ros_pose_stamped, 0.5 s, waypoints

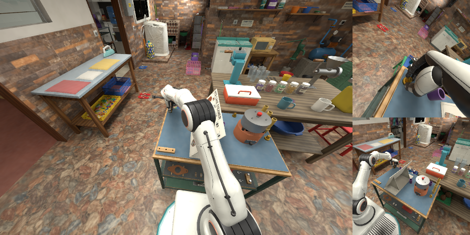R 805 320 43, 0 0 -100, 100 -1 0, 14, tips 22 45 176, 34 82 178, 9 80 178, -14 57 94, -30 55 84. Base. Camera 23 168 730, 70 9 -71, 13 -99 0
pose: {position: {x: 0.8053, y: 0.3200, z: 0.0432}, orientation: {x: -0.711, y: -0.704, z: 0.001, w: 0.001}}
gripper: {position: 0.0141}
thumb: {thumb_x: 0.0216, thumb_y: 0.0454, thumb_z: 0.1765}
index: {index_x: 0.0340, index_y: 0.0817, index_z: 0.1783}
middle: {middle_x: 0.0093, middle_y: 0.0798, middle_z: 0.1779}
ring: {ring_x: -0.0138, ring_y: 0.0569, ring_z: 0.0935}
little: {little_x: -0.0304, little_y: 0.0554, little_z: 0.0843}
base: {forward: 0.0000, left: 0.0000, turn_left: 0.000}

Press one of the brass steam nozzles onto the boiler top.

pose: {position: {x: 0.8052, y: 0.3201, z: 0.0434}, orientation: {x: -0.711, y: -0.703, z: 0.001, w: 0.001}}
gripper: {position: 0.0000}
thumb: {thumb_x: 0.0223, thumb_y: 0.0586, thumb_z: 0.1735}
index: {index_x: 0.0325, index_y: 0.0758, index_z: 0.1762}
middle: {middle_x: 0.0085, middle_y: 0.0725, middle_z: 0.1757}
ring: {ring_x: -0.0138, ring_y: 0.0569, ring_z: 0.0879}
little: {little_x: -0.0289, little_y: 0.0568, little_z: 0.0787}
base: {forward: 0.0000, left: 0.0002, turn_left: 0.000}
